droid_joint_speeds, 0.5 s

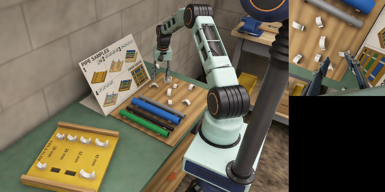R joints 48 57 7 71 -8 52 15, 478 -426 86, 1 0 -100, 81 58 0, 58. Torso joints 431. Base. Camera -70 749 943, 38 -69 -61, -87 -50 2

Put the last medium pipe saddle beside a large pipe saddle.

[0.15, 0.33, 0.03, -0.64, -0.04, 0.33, -0.26, 0.58, -0.002, 0.000, 0.000, 0.000]
